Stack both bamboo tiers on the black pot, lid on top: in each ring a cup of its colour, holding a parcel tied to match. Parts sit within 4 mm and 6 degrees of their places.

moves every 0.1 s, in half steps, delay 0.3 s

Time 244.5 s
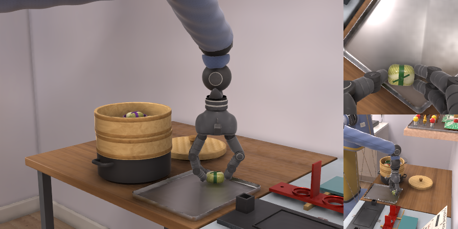C513 R529613553500600501401500510043t500467677i515532678m485532678e498480459

Rt500508498i500494499m500497499
R497496499m500496499
R497482499m500496499
R497462499
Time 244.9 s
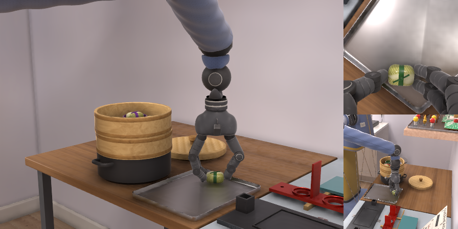C513 R529613553500600501401500510043t500467677i515532678m485532678e498480459

R496430500i500494499m500496500
R494404501e490464487
R486384504498508501500e488454488
R474376506498518501500e486456485
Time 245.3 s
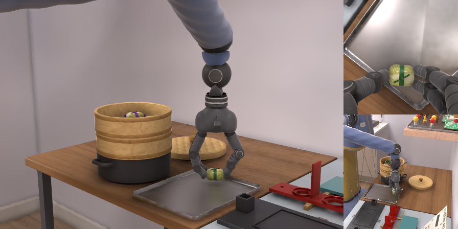C513 R529608553500600501401500510040t500469676i515531678m485531677e497478457

R452380512498534501500e488460491
R432392519499548503500e490464494
R417404524499558503500t500506499m500496499e492468498
R405416528499566503500e493466509
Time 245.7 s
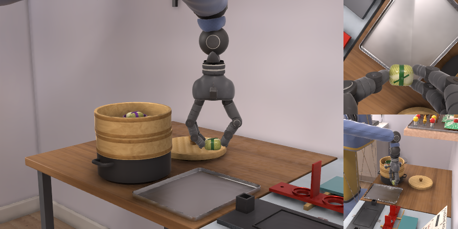C513 R523580554501600501403500525038t500469676i515530678m485530678e493468453

R402438530499566503500e492450518
R402456530499564503500e494454522
R403474532499562503500t500506499i500494499e497456530
R401490533499562503500e498458536
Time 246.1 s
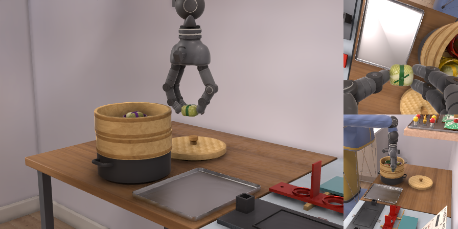C513 R504562560501600501425500566037t500470676i515530678m485530678e491458454

R399498534499562503500e504472542
R399508534499562503500e510486545
R399516534502560503500e512494548
R406518533502556503500
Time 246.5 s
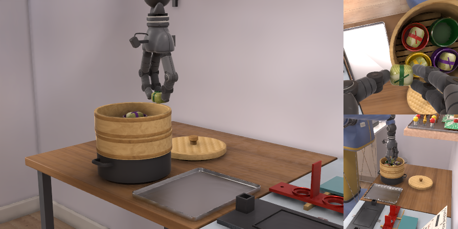C513 R486559566501600500458500591036t500471676i515529678m485529678e491449462

R413516530502550503500i500494499m500495499
R433512521499540503500
R455508515501526502500
R475504508501514502500
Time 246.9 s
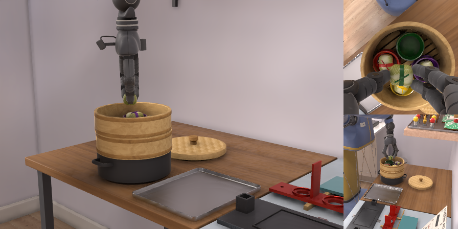C513 R464563574501600501505499600036t500471676i515529678m485529678e494446475

R488500503
hold
hold
R498500501
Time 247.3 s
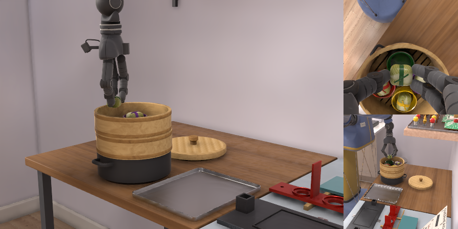C513 R458564576500600500518500598035t500471676i515529678m485528678e495446480

R498512501e502508496
R497526499e505516501
R497536499e509526504
R497540499e509526507
